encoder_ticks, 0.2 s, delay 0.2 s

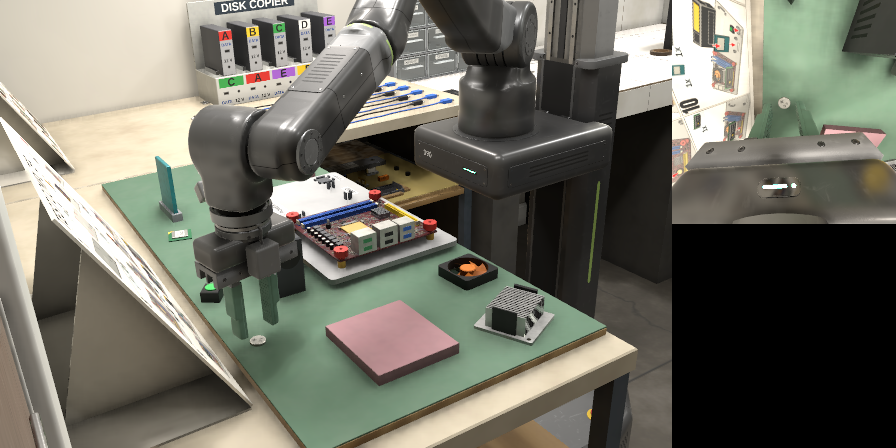R joints -31 74 35 0 71 110, 717 315 43, 0 0 -100, -98 -19 0, 34. Torso joints 483. Base. Camera 966 997 483, -43 -80 -41, -87 50 -6
1698,2888,2444,2047,2861,3298,34,483,0,0,2048

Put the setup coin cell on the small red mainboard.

1697,2893,2445,2047,2855,3297,34,482,0,0,2048
